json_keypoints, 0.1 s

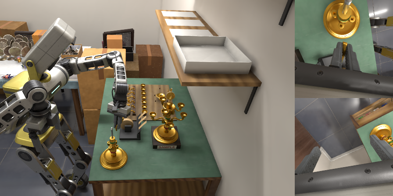R 280 -319 348, 0 0 -100, 0 100 0, 110. L 443 -22 176, -5 -25 -97, -98 21 0, 9. Base. Camera 735 -818 966, -14 80 -58, 98 21 5
{"right": {"points": [279.8, -319.3, 467.8, 279.8, -384.4, 347.9, 279.8, -254.4, 347.8]}, "left": {"points": [449.4, 8.1, 292.1, 428.7, -19.2, 176.2, 457.0, -25.2, 176.2]}, "base": [0.0, 0.0, 0.000]}

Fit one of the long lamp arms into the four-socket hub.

{"right": {"points": [279.7, -319.4, 467.9, 279.7, -384.3, 347.9, 279.7, -254.3, 347.9]}, "left": {"points": [454.3, -27.2, 279.9, 437.8, -55.6, 164.1, 457.2, -60.4, 164.2]}}
